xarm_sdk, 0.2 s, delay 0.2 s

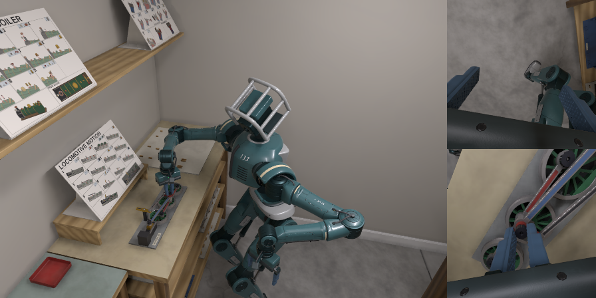R 435 -104 95, 0 0 -100, 98 22 0, 16. L 189 420 33, 0 0 -100, 42 -91 0, 110. Base. Camera 638 1092 1107, -32 -78 -54, -93 36 2
right.set_servo_cartesian([434.6, -104.3, 94.6, 179.9, 0.1, 102.8])
right.set_gripper_position(125)
left.set_servo_cartesian([189.2, 419.8, 33.2, 179.9, 0.0, 25.0])
left.set_gripper_position(850)
base.move(0.0, 0.0, 0.0)

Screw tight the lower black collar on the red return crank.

right.set_servo_cartesian([434.5, -104.3, 94.3, 179.9, 0.1, 110.6])
right.set_gripper_position(241)
left.set_servo_cartesian([189.2, 419.8, 33.1, 179.9, 0.0, 25.0])
